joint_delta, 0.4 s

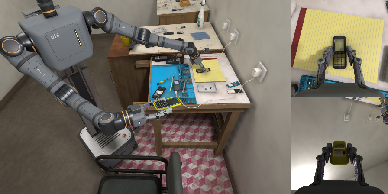R joints 39 -14 61 71 -63 -77, 679 118 308, 36 93 -4, -93 36 0, 48. L joints 22 51 35 36 -43 -158, 455 770 29, 30 45 -84, 83 -56 -1, 45. Torso joints 730. Camera 1001 -206 817, -57 42 -70, 66 74 -10

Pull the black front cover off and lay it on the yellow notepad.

R500500500500500500492 L503500494508501493510
